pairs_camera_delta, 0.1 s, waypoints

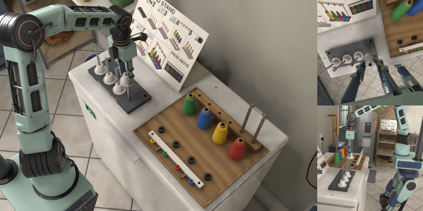R -126 -122 1327, 1 58 81, 63 62 -46, 35. Base. Camera 1209, -1 -58 -82

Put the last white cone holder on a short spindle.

position x=+0 y=+17 z=+26 rotation rx=+0.6 ry=+0.2 rz=-0.3 grip=-8 | base forward=+0 left=+0 turn_left=+0.0
